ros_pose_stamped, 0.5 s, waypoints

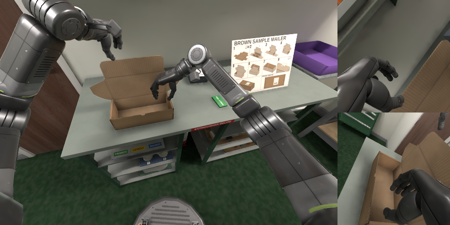R 528 57 977, -5 16 -99, 1 99 16, 40, tips 15 19 124, 21 74 125, 4 74 125, -13 75 122, -28 77 109. L 568 229 1156, 38 8 -92, -92 13 -37, 40, tips 15 -19 124, 24 -74 125, 6 -75 125, -10 -40 66, -21 -39 60. Base. Head 3 45. Camera 103 6 1358, 66 4 -75, 6 -100 0
right_pose: {position: {x: 0.5277, y: 0.0565, z: 0.9774}, orientation: {x: -0.001, y: -0.996, z: -0.081, w: 0.026}}
right_gripper: {position: 0.0404}
right_thumb: {thumb_x: 0.0153, thumb_y: 0.0188, thumb_z: 0.1244}
right_index: {index_x: 0.0213, index_y: 0.0738, index_z: 0.1252}
right_middle: {middle_x: 0.0040, middle_y: 0.0744, middle_z: 0.1251}
right_ring: {ring_x: -0.0126, ring_y: 0.0752, ring_z: 0.1217}
right_little: {little_x: -0.0276, little_y: 0.0769, little_z: 0.1092}
left_pose: {position: {x: 0.5683, y: 0.2294, z: 1.1561}, orientation: {x: -0.652, y: 0.733, z: -0.097, w: 0.172}}
left_gripper: {position: 0.0404}
left_thumb: {thumb_x: 0.0148, thumb_y: -0.0188, thumb_z: 0.1243}
left_index: {index_x: 0.0235, index_y: -0.0739, index_z: 0.1251}
left_middle: {middle_x: 0.0062, middle_y: -0.0745, middle_z: 0.1251}
left_ring: {ring_x: -0.0097, ring_y: -0.0403, ring_z: 0.0656}
left_little: {little_x: -0.0209, little_y: -0.0391, little_z: 0.0598}
base: {forward: 0.0000, left: 0.0000, turn_left: 0.000}
head: {pan: 0.055, tilt: 0.790}

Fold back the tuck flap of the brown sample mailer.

right_pose: {position: {x: 0.5262, y: 0.1135, z: 0.9084}, orientation: {x: 0.141, y: -0.990, z: -0.004, w: 0.000}}
right_thumb: {thumb_x: 0.0153, thumb_y: 0.0190, thumb_z: 0.1244}
right_index: {index_x: 0.0213, index_y: 0.0739, index_z: 0.1251}
right_middle: {middle_x: 0.0039, middle_y: 0.0736, middle_z: 0.1251}
right_ring: {ring_x: -0.0127, ring_y: 0.0750, ring_z: 0.1216}
right_little: {little_x: -0.0275, little_y: 0.0767, little_z: 0.1091}
left_pose: {position: {x: 0.5762, y: 0.2267, z: 1.1545}, orientation: {x: -0.672, y: 0.708, z: -0.096, w: 0.196}}
left_thumb: {thumb_x: 0.0149, thumb_y: -0.0187, thumb_z: 0.1243}
left_index: {index_x: 0.0235, index_y: -0.0736, index_z: 0.1254}
left_middle: {middle_x: 0.0061, middle_y: -0.0737, middle_z: 0.1253}
left_ring: {ring_x: -0.0098, ring_y: -0.0404, ring_z: 0.0658}
left_little: {little_x: -0.0206, little_y: -0.0391, little_z: 0.0598}
